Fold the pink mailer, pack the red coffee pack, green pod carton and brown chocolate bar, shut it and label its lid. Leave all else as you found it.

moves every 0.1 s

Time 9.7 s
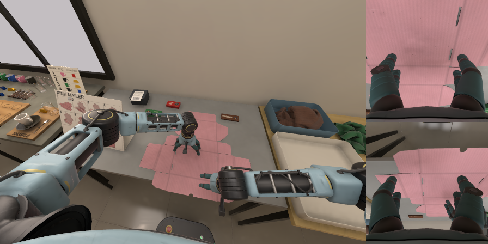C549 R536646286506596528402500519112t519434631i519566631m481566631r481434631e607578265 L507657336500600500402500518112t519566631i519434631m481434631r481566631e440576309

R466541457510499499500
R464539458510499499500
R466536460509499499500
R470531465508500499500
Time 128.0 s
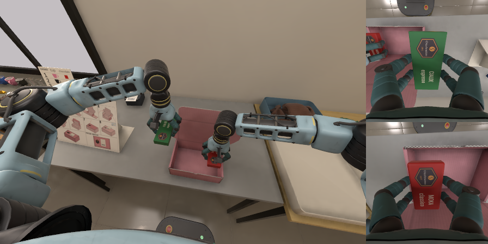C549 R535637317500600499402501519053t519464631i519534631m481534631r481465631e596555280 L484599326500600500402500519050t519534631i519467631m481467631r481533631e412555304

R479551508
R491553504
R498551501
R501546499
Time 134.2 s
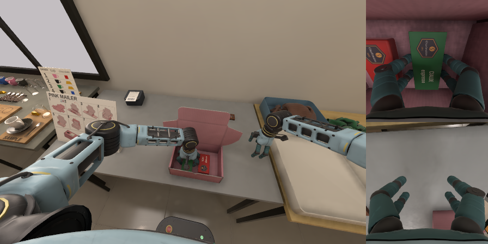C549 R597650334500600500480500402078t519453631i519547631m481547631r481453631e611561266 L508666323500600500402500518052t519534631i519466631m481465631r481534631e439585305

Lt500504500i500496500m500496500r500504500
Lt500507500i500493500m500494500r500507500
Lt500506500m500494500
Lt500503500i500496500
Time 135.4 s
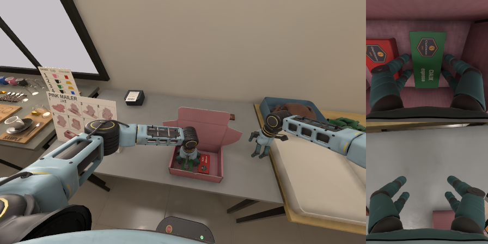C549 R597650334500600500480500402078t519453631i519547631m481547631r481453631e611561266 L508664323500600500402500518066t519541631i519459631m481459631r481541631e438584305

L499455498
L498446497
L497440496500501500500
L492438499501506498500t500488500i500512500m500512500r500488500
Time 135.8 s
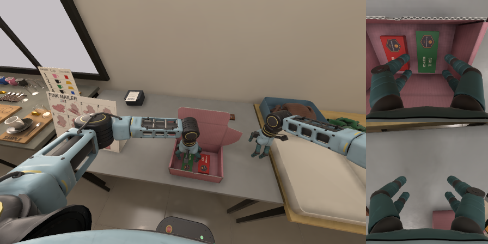C549 R597650334500600500480500402078t519453631i519547631m481547631r481453631e611561266 L508651323500600500402500518066t519541631i519459631m481459631r481541631e434577307

L484438502503513496500e473470504
L476440506505520494500t500488500i500512500m500512500r500488500
L470442508506525492500t500498500i500503500m500503500r500497500
L467444511506528491500t500495500i500508499m500508499r500492499
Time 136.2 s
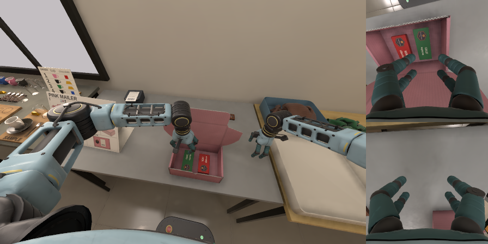C549 R597651334500600500480500402078t519453631i519547631m481547631r481453631e611561266 L502628325507600505407505537042t519529631i519471631m481470631r481530631e422568308

L465446514506530490500t500499500i500502500m500502500r500498500
L465449520507531490500t500495499i500507499m500507499r500493499
L465454526508532490500t499500500i500500501m500500501r500500501
L466462535508533489500t500497499i500505499m500505499r500495499
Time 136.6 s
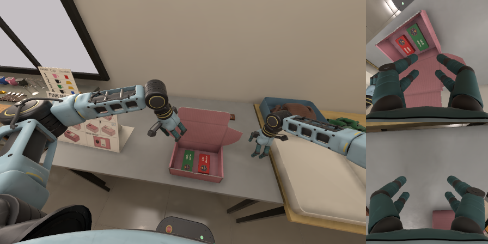C549 R597650334500600500480500402078t519453631i519547631m481547631r481453631e611561267 L491611331521597507427511567034t519526630i519475631m481475631r481525631e407561301

L467471542508533489500t500500501i500499500m500499500r500501500
L468480550508533489500
L471489555509531489500
L473496559509530490500
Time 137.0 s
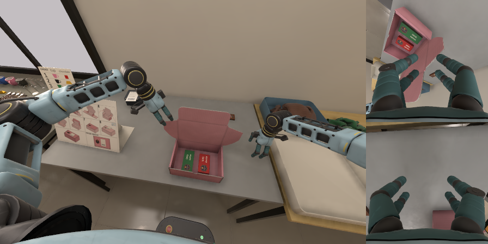C549 R597650334500600500480500402078t519453631i519547631m481547631r481453631e611561267 L481603347536593504459512590034t519526631i519475631m481475631r481525631e401560297

R500499499 L475500560508529490500e517504512
L477502558508528491500e526503518
L480503554508525492500e532502520
L485503541507519494500
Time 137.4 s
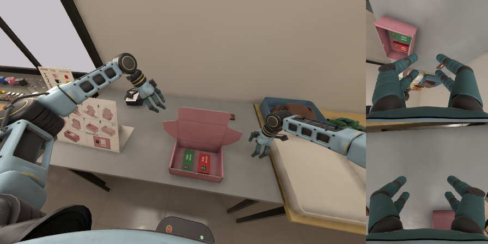C549 R597650334500600500480500402078t519453631i519547631m481547631r481453631e611561266 L473603366547588498491507599035t519526631i519475631m481475631r481526631e408561302

L491502523504511497500
hold
hold
L500499499501500500500
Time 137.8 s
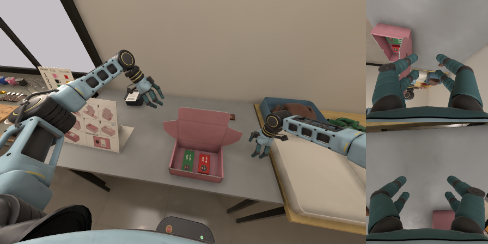C549 R597650333500600500480500402078t519453631i519547631m481547631r481453631e611561266 L471603372549587496501504600035t519526631i519475631m481475631r481526631e413561304

hold
hold
hold
hold
L501500498
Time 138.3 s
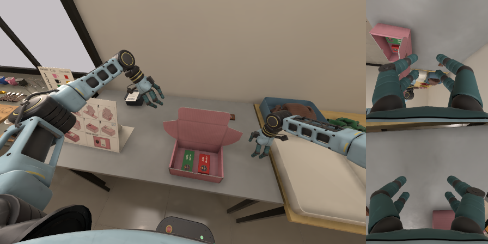C549 R597650334500600500480500402078t519453631i519547631m481547631r481453631e611561266 L471603373549587496501504600035t519526631i519475631m481475631r481526631e413561304

L501500497
hold
L500499498
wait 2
B502500500
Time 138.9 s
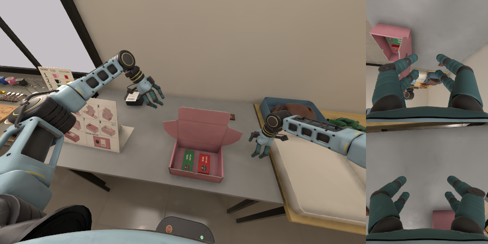C549 R597650334500600500480500402078t519453631i519547631m481547631r481453631e611561266 L471603372549587496501504600035t519526631i519475631m481475631r481526631e412562304

B507500500
B514501500
B522501500
B530501500
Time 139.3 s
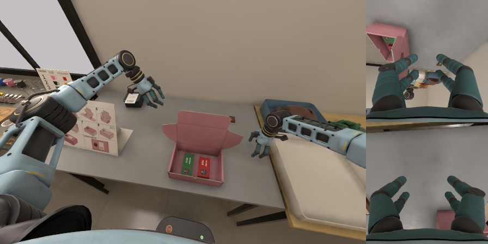C549 R597650335500600500480500402078t519453631i519547631m481547631r481453631e611561266 L471603373550587496501504600035t519526631i519475631m481475631r481526631e413562304

B536501501
B541501501
B545501500
B548501500
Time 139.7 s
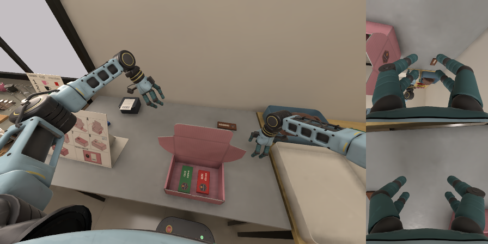C549 R597650334500600500480500402078t519453631i519547631m481547631r481453631e611561264 L471603373549587496501504600035t519526631i519475631m481475631r481526631e412562302

B550502500
B551502501
B551502501
B549501501
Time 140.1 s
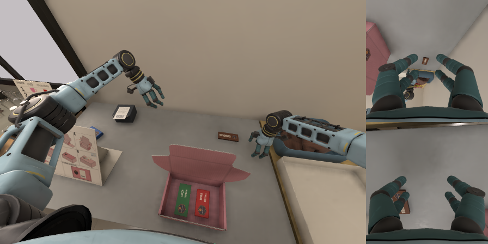C549 R597650334500600500480500402078t519453631i519547631m481547631r481453631e611561263 L471604372549587496501504600035t519526631i519475631m481475631r481526631e412562301

B546501500
B543501500
B538501500
B532501500
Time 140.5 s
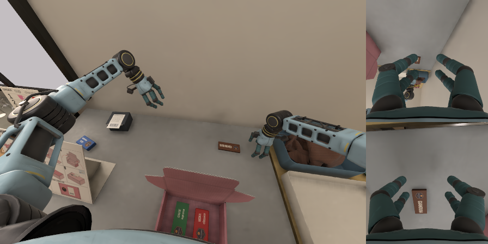C549 R597650333500600500480500402078t519453631i519547631m481547631r481453631e611560264 L471604372549587496501504600035t519526631i519475631m481475631r481526631e412561302

B526501500
B519501501
B511500501
hold
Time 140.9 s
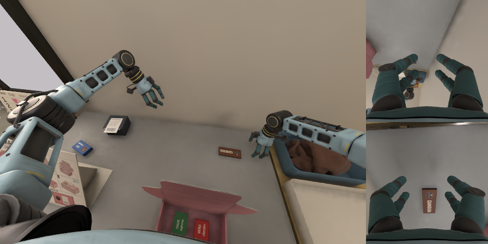C549 R597650333500600500480500402078t519453631i519547631m481547631r481453631e612560265 L471604372549587496501504600035t519526631i519475631m481475631r481526631e412561303

hold
hold
hold
hold
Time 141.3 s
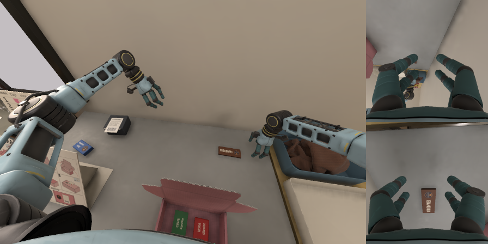C549 R597650334500600500480500402078t519453631i519547631m481547631r481453631e612561267 L471603372549587496501504600035t519526631i519475631m481475631r481526631e412562305

hold
hold
hold
R484498500
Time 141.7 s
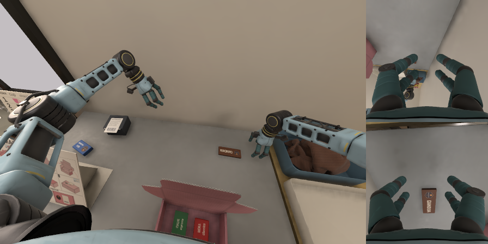C549 R597650334500600500480500402078t519453631i519547631m481547631r481453631e611561266 L471603372549587496501504600035t519526631i519475631m481475631r481526631e412562304

R467497503
R449497506
R441496508
R441496507e476500522
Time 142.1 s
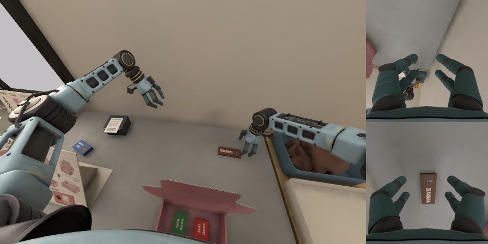C549 R583650336500600500480500402078t519453631i519547631m481547631r481453631e607561271 L471603372549587496501504600035t519526631i519475631m481475631r481526631e412562304

R447496506e477499519
R465497503e482499515
R482498501
hold
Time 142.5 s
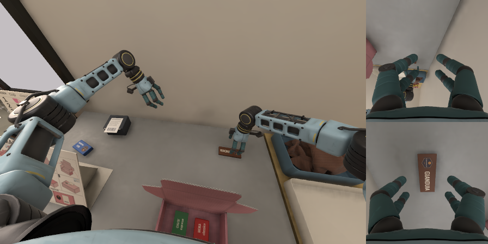C549 R570649337500600500480500402078t519453631i519547631m481547631r481453631e602560276 L471603372550587496501504600035t519526631i519475631m481475631r481526631e413561304

hold
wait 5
R501500498
hold
hold
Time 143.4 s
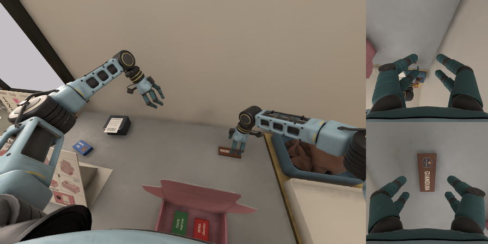C549 R570649337500600500480500402078t519453631i519547631m481547631r481453631e601560276 L471604372550587496501504600035t519526631i519475631m481475631r481526631e413562304

hold
R500513499t500505500i500495500m500495500r500505500
R500528499501501500500t500504500i500494500m500494500r500506500
R500539499t500504500i500496500m500496500r500504500
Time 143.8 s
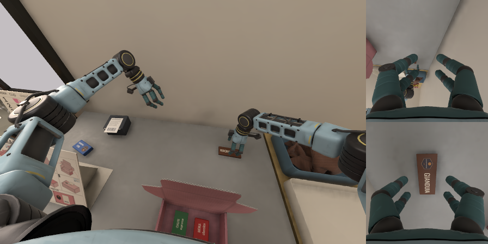C549 R570654338500600500480500402071t519456631i519543631m481543631r481457631e600563276 L471603372549587496501504600035t519526631i519475631m481475631r481526631e413562304

R500541499t500504500i500495500m500495500r500505500
R500536499t500501500i500499500m500499500r500501500
R500529499t500505500i500495500m500495500r500505500
R500518498t500505500i500495500m500495500r500505500
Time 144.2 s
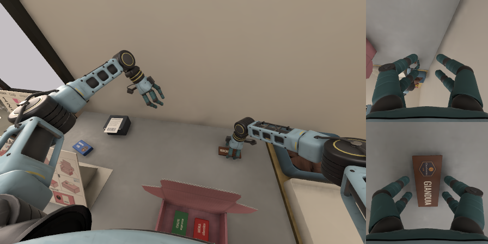C549 R570666337500600500479500402064t519460631i519540631m481540631r481460631e596570277 L471604372549587496501504600035t519526631i519475631m481475631r481526631e413562304

Rt500505500i500495500m500495500r500505500
Rt500505500i500495500m500495500r500505500
R500500499500500500500t500505500i500495500m500495500r500505500
Rt500505500i500495500m500495500r500505500
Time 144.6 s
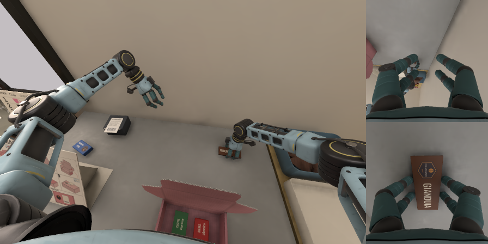C549 R570668338500600500480500402052t519466631i519534631m481534631r481466631e596572277 L471603372550587496501504600035t519526631i519475631m481475631r481526631e413562304

Rt500505500i500495500m500495500r500505500
Rt500500501i500499500m500495500r500505500
Rt500502500i500496500m500496500r500503500
Rt500505499i500491499m500491499r500508499
Rt500509498i500485497m500486497r500513497
Rt500509498r500514497
Rm500486497
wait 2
R501489499
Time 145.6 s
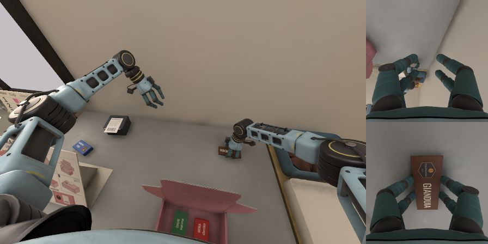C549 R570668338500600500480500402047t519469631i519532631m481532631r481469631e595572277 L471604372550587496501504600035t519526631i519475631m481475631r481526631e413562304

R501476499e507485500
R505460498e514475498
R512450497
R527451495
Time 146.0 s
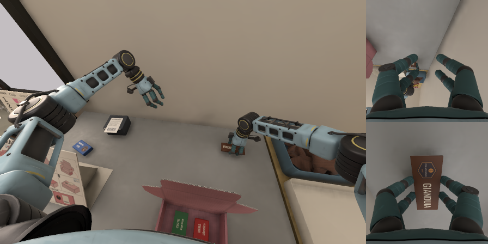C549 R572655337500600501480501402047t519469631i519532631m481532631r481469631e600565276 L471603372550587496501504600035t519526631i519475631m481475631r481526631e413562304

R540456494
R550462494499499500500
R554466494
R552470494e519486481
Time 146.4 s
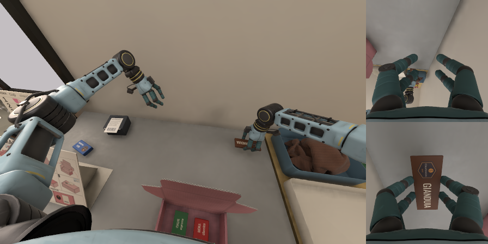C549 R588642336500600500480500402047t519469631i519532631m481532631r481469631e609558269 L471603372550587496501504600035t519526631i519475631m481475631r481526631e412562304

R545474494500499500500e515489485
R530483495e509492490
hold
R505496498
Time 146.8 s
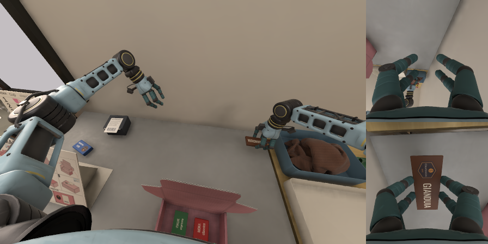C549 R598637335500600500481500402047t519469631i519532631m481532631r481469631e614555264 L471603372549587496501504600035t519526631i519475631m481475631r481526631e412562304

hold
hold
hold
B497500500
B490500500
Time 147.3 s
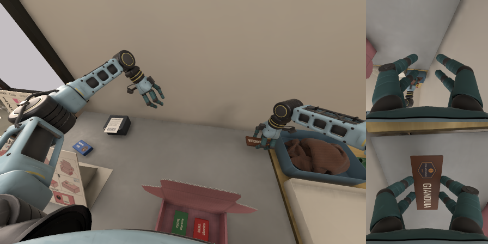C549 R598637334500600500481500402047t519469631i519532631m481532631r481469631e614555263 L471604372549587496501504600035t519526631i519475631m481475631r481526631e412561304

R499499498500500500500 B480499500
B470499500
R499497495 B460499501
B451499501
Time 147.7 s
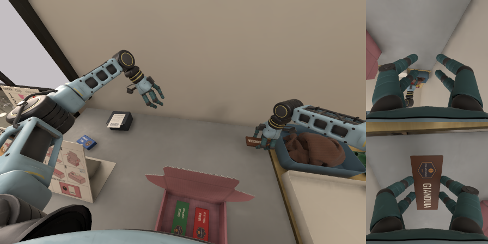C549 R598637334500600500481500402047t519469631i519532631m481532631r481469631e614554262 L471603371549587496501504600035t519526631i519475631m481475631r481526631e411561303

B444499501
B439498501
B435498501
B433498501
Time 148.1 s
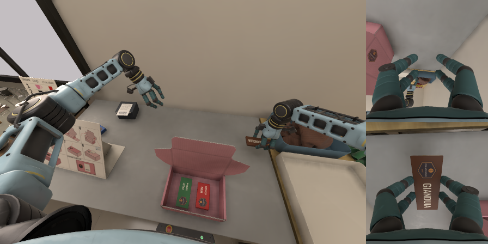C549 R598637334500600500481500402047t519469631i519532631m481532631r481469631e614555263 L471603372550587496501504600035t519526631i519475631m481475631r481526631e412561304

B433499500
B435498500
B438498501
B443499501
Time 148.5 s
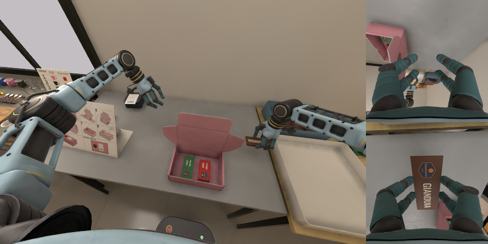C549 R598637335500600500481500402047t519469631i519532631m481532631r481469631e614555265 L471603373550587496501504600035t519526631i519475631m481475631r481526631e413562305

B449499501
B456499500
B465499501
B476499500
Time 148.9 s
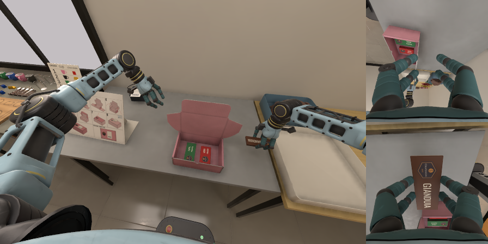C549 R598637335500600500481500402047t519469631i519532631m481532631r481469631e614555266 L471603373550587496501504600035t519526631i519475631m481475631r481526631e413562306

B486499500
hold
hold
hold
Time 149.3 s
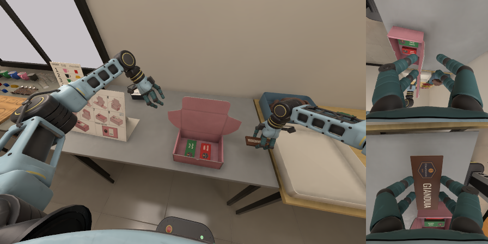C549 R598637335500600500481500402047t519469631i519532631m481532631r481469631e613555265 L471604373549587496501504600035t519526631i519475631m481475631r481526631e413562305

hold
hold
hold
hold
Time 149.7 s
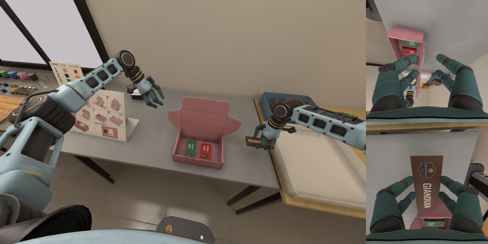C549 R598637335500600500481500402047t519469631i519532631m481532631r481469631e614555264 L471603372549587496501504600035t519526631i519475631m481474631r481526631e412562304

hold
R485499493
R469499486
R453498479
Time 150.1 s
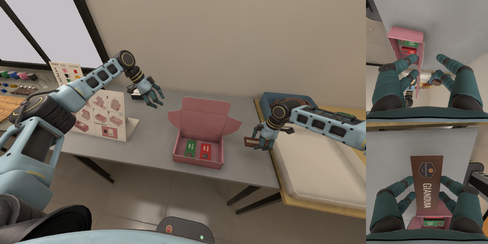C549 R594637333500600500481500402047t519469631i519532631m481532631r481469631e614554263 L471604372549587496501504600035t519526631i519475631m481475631r481526631e412562304

R444498476
R439498476e493496509
R438499478e489497514
R437499483e483498519
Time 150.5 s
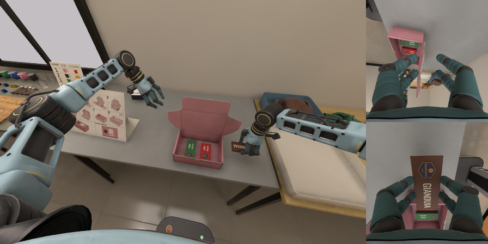C549 R575637326500600500481501402047t519469631i519532631m481532631r481469631e613553265 L471604372550587496501504600035t519526631i519475631m481475631r481526631e413562304

R436499487e477499524
R436499495e471501529
R436499502e464502532
R437499511
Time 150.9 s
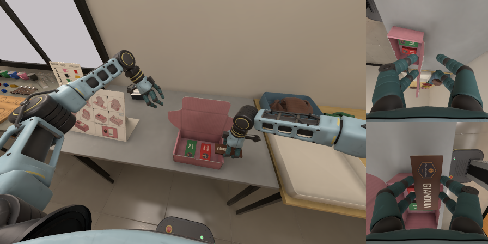C549 R553637324501600500481500402047t519469631i519532631m481532631r481469631e604553274 L471603372549587496501504600035t519526631i519475631m481474631r481526631e413562304

R438498518
R439498524
R442501526
R451510526
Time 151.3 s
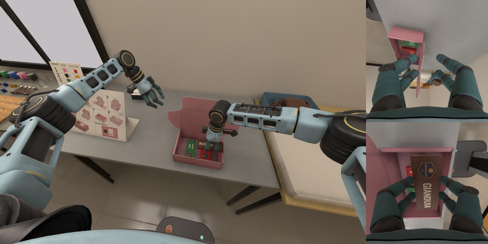C549 R533637331501600499481499402047t519469631i519532631m481532631r481469631e588556284 L471603372549587496501504600035t519526631i519475631m481475631r481526631e413561304

R463523522
R478534515e463523508
R491542507e474524503
R499543502
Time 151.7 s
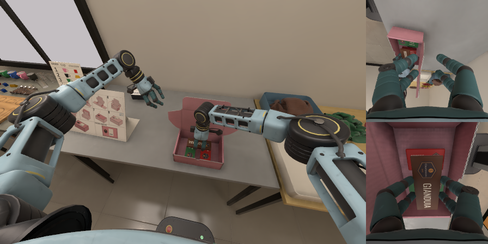C549 R523646337500600499481499402047t519469631i519532631m481532631r481469631e574563288 L471604372550587496501504600035t519526631i519475631m481475631r481526631e413561304

R502541500
R502535499501501500500
R502527499
R502517499
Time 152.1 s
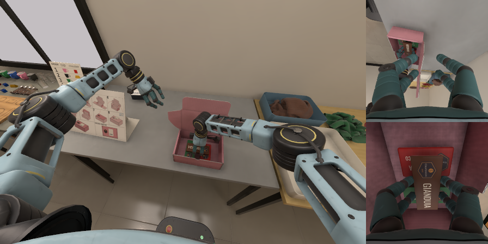C549 R523659338500600499480499402047t519469631i519532631m481532631r481469631e570571287 L471604372550587496501504600035t519526631i519475631m481475631r481526631e413562304

hold
hold
R501499498
hold
hold
